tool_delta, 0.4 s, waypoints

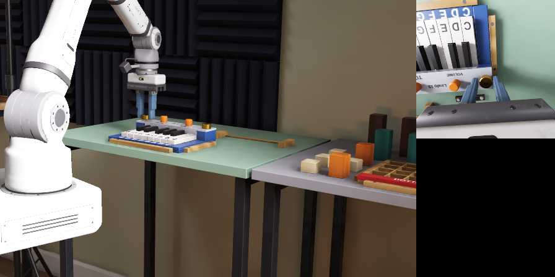R -178 275 1833, 0 100 -1, -83 0 56, 32. Base. Camera 1119, 0 18 98, 100 -3 0

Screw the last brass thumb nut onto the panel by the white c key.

R499500500500500537488
